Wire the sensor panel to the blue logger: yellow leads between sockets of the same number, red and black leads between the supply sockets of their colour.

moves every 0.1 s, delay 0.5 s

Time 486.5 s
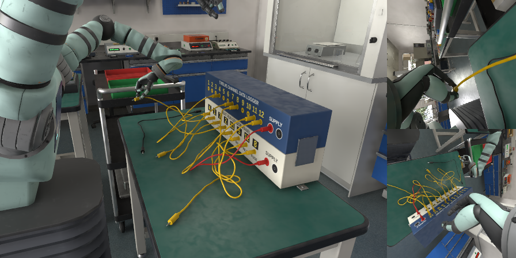C523 R510504422556580480469543585009t513524604i513554605m505537563e458475352 L441585526472576442591501458001t507471604i514452606m505462553e409518531

L506493492500482500500
L507493494500482500500
L509493496500481500500
L512494499500481500500
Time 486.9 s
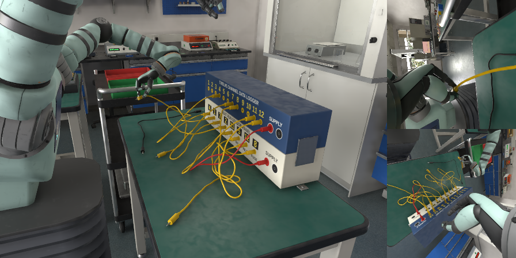C523 R510504422556580480469543585009t513524604i513554605m505537563e458475352 L444583522489576436599501485001t507471604i514452606m505462553e406521533

L514494500500482500500
L514494500500482500500
L514494500500482500500
L514494500500482500500
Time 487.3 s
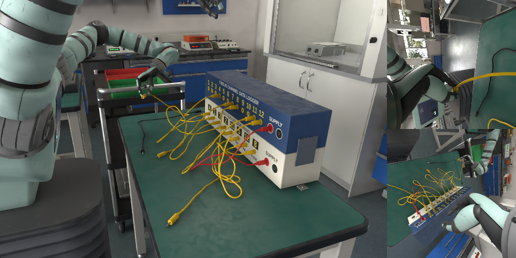C523 R510504422556580480469543585009t513524604i513554605m505537563e458475352 L448581520507577436599502513001t507471604i514452606m505462553e402524535

L514494500500482500500
L514494500500481500500
L515493500500481500500
L515493500500482500500t502489497i501511496
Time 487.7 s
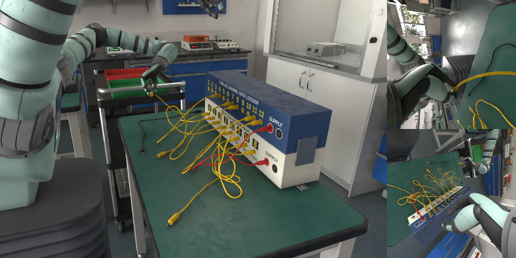C523 R510504422556580480469543585009t513524604i513554605m505537563e458475352 L455579520524577440592502540001t507471604i514452606m505462553e400526536

L514494500500482500500i501510496
L514495500500482500500t502488497i502512496
L514495500500482499500t503489497i502511496
L514495501500482499500t504491498i501509497
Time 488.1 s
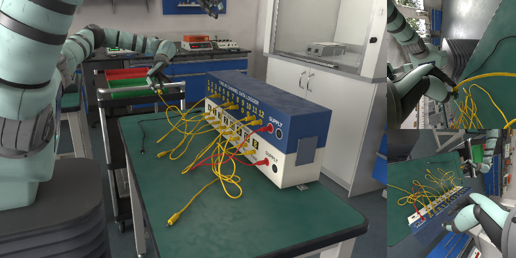C523 R510504422556580480469543585009t513524604i513554605m505537563e458475352 L462577521539577449577503564001t507471604i514452606m505462553e397527537

L514495501500481500500t504489497i501511496
L514496501499481500500t504491498i501509497
L514497500499482500500t504489497i502511496
L514496500500482500500t503487496i502513495
